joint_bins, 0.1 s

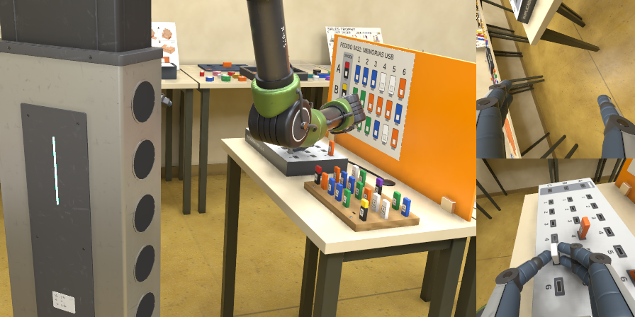R joints 13 12 78 62 -99 24, 617 -163 831, 60 49 -63, 62 -78 -2, 8, tips 0 -14 145, 12 11 146, -12 12 146. L joints 0 -9 119 0 -104 0, 510 221 865, 72 0 -69, -69 0 -72, 126, tips 0 75 145, 12 -74 147, -12 -74 147. Torso joints 623. Base. Camera -800 -544 1263, 89 34 -31, 37 -93 5

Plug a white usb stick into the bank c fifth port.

128 128 135 129 125 134 25 128 128 128 128 129 128 128 129 128 128 128 128 128 128 128 255 128 128 128 128 128 128 128 128 128 128 128 128 128
